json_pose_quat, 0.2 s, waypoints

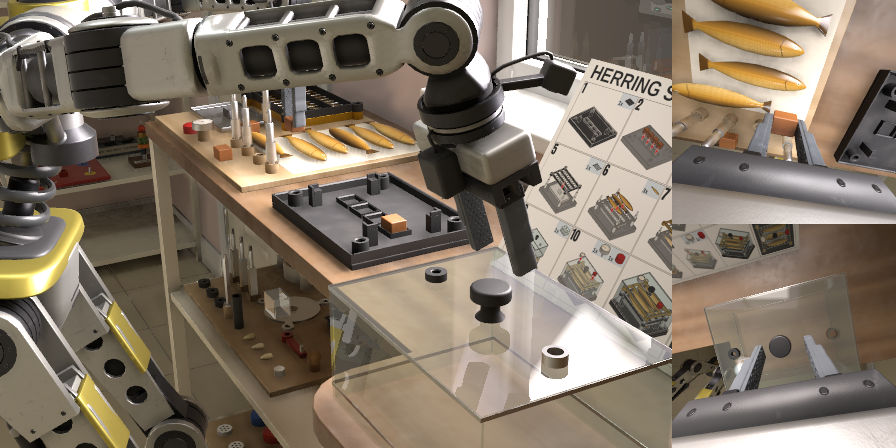R 537 -537 203, 28 12 -95, 39 -92 0, 55. L 357 315 97, 0 0 -100, 39 -92 0, 31. Base. Camera 365 -1313 539, 3 93 -37, 100 -5 -3
{"right": {"position": [0.537, -0.537, 0.203], "rotation": [0.031, -0.968, -0.198, -0.152], "gripper": 0.055}, "left": {"position": [0.357, 0.315, 0.097], "rotation": [0.001, -0.980, -0.199, 0.001], "gripper": 0.031}, "base": [0.000, 0.000, 0.000]}

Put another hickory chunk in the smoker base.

{"right": {"position": [0.536, -0.538, 0.203]}, "left": {"position": [0.380, 0.264, 0.098], "rotation": [-0.001, -0.980, -0.199, -0.001], "gripper": 0.000}}
